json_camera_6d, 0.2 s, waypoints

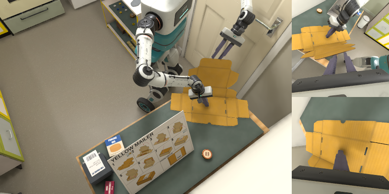R 382 45 1261, 48 48 73, -87 14 48, 0. L 423 -235 1203, -45 73 51, -88 -45 -14, 30. Base. Camera 1961, -3 -49 -87
{"right": {"position": [0.382, 0.045, 1.261], "rotation": [-0.130, 0.864, -0.486, -0.869, 0.137, 0.475], "gripper": 0.000}, "left": {"position": [0.423, -0.235, 1.203], "rotation": [-0.131, 0.512, -0.849, -0.882, -0.451, -0.135], "gripper": 0.030}, "base": [0.000, 0.000, 0.000]}

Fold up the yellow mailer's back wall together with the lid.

{"right": {"position": [0.386, 0.055, 1.274], "rotation": [-0.134, 0.866, -0.482, -0.870, 0.131, 0.476], "gripper": 0.000}, "left": {"position": [0.425, -0.232, 1.204], "rotation": [-0.130, 0.514, -0.848, -0.881, -0.452, -0.139], "gripper": 0.030}, "base": [0.000, 0.000, 0.000]}
